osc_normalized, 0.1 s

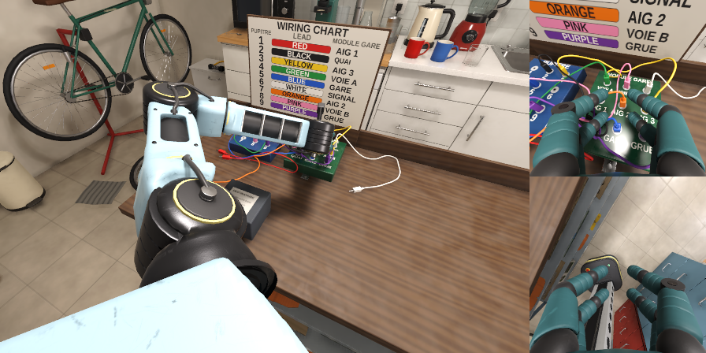R 396 -285 195, 0 0 -100, -23 -97 0, 25, tips 19 -20 131, 19 20 131, -19 20 131, -19 -20 131. L 482 583 99, 49 65 -58, 80 -60 0, 24, tips 18 20 131, 19 -20 131, -19 -21 131, -19 23 131. Base. Head 66 44. Camera 86 77 534, 29 66 -69, 92 -40 0

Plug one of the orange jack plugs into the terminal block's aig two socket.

[0.000, 0.000, 0.000, 0.000, 0.000, 0.000, 0.56, 0.000, 0.000, 0.000, 0.000, 0.000, 0.000, 0.000, 0.000, 0.000, 0.000, 0.000, 0.000, -0.107, 0.018, 0.040, -0.050, 0.019, 0.217, 0.56, 0.000, 0.000, 0.000, 0.000, 0.000, 0.000, 0.000, 0.000, 0.000, 0.000, -0.018, 0.002, 0.000, 0.000, 0.000, 0.000, 0.000]
